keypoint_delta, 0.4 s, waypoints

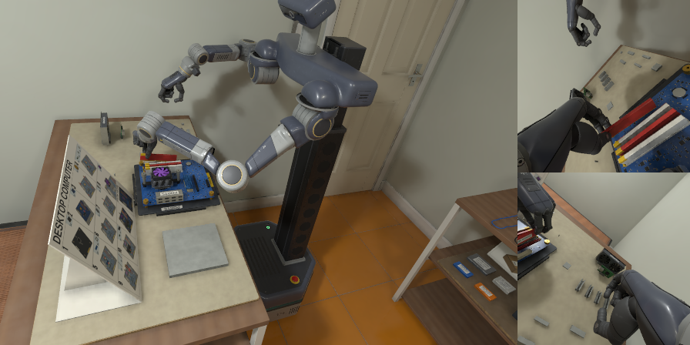R -296 615 1295, 0 100 0, -94 0 -34, 9, tips 17 30 107, 18 65 108, 7 43 74, -10 41 66, -21 39 59. L -324 695 1003, -18 98 4, 32 10 -94, 0, tips 15 -41 124, 24 -55 125, 6 -55 125, -10 -43 56, -22 -42 51. Base. Camera 797, 8 58 81, 99 -14 0

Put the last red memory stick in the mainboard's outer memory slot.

R500500500504500501496500498t500500500i500501500m500500500r500500500l500500499 L501503498498500501499499501t508453467i494526485m499526482r500500500l500500500 B500500500
